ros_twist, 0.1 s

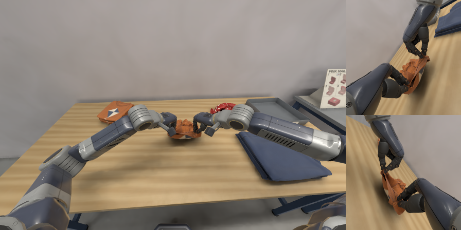R 513 -123 952, 14 10 -99, 79 58 17, 0, tips 14 40 125, 25 51 126, 5 53 126, -10 43 56, -22 42 51. L 512 6 953, 14 -10 -99, -80 58 -17, 0, tips 14 -42 125, 25 -50 126, 5 -53 124, -10 -43 56, -22 -42 51. Base. Head 0 40. Camera 119 -1 1388, 76 0 -65, 0 -100 0

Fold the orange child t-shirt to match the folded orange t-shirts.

right_twist: {linear: {x: 0.035, y: -0.001, z: 0.072}, angular: {x: 0.09, y: -0.16, z: -0.09}}
right_gripper: {position: 0.000}
right_thumb: {thumb_x: 0.000, thumb_y: 0.000, thumb_z: 0.000}
right_index: {index_x: 0.000, index_y: 0.000, index_z: 0.000}
right_middle: {middle_x: 0.000, middle_y: 0.000, middle_z: 0.000}
right_ring: {ring_x: 0.000, ring_y: 0.000, ring_z: 0.000}
right_little: {little_x: 0.000, little_y: 0.000, little_z: 0.000}
left_twist: {linear: {x: 0.034, y: -0.005, z: 0.075}, angular: {x: -0.08, y: -0.16, z: 0.09}}
left_gripper: {position: 0.000}
left_thumb: {thumb_x: 0.000, thumb_y: 0.000, thumb_z: 0.000}
left_index: {index_x: 0.000, index_y: 0.000, index_z: 0.000}
left_middle: {middle_x: 0.000, middle_y: 0.000, middle_z: 0.000}
left_ring: {ring_x: 0.000, ring_y: 0.000, ring_z: 0.000}
left_little: {little_x: 0.000, little_y: 0.000, little_z: 0.000}
cmd_vel: {linear: {x: 0.000, y: 0.000}, angular: {z: 0.00}}
head: {pan: 0.00, tilt: 0.00}
